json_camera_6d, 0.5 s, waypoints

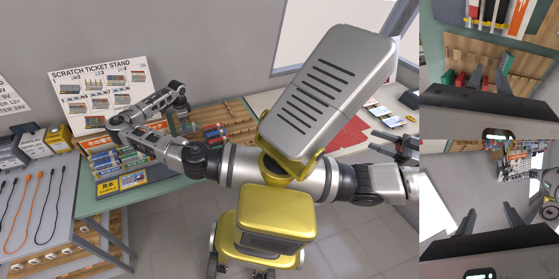R 578 0 718, -83 -40 39, -55 64 -53, 60. L -131 -75 1013, 3 66 75, -31 -71 64, 30. Base. Camera 852, -3 -66 -75
{"right": {"position": [0.578, 0.000, 0.718], "rotation": [0.036, 0.658, 0.752, -0.551, 0.641, -0.534], "gripper": 0.060}, "left": {"position": [-0.131, -0.075, 1.013], "rotation": [-0.951, 0.250, -0.182, -0.307, -0.706, 0.638], "gripper": 0.030}, "base": [0.000, 0.000, 0.000]}

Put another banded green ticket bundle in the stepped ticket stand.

{"right": {"position": [0.578, 0.000, 0.718], "rotation": [0.036, 0.658, 0.752, -0.551, 0.641, -0.534], "gripper": 0.060}, "left": {"position": [-0.124, -0.104, 1.081], "rotation": [-0.952, 0.246, -0.183, -0.305, -0.710, 0.635], "gripper": 0.032}, "base": [0.000, 0.000, 0.000]}
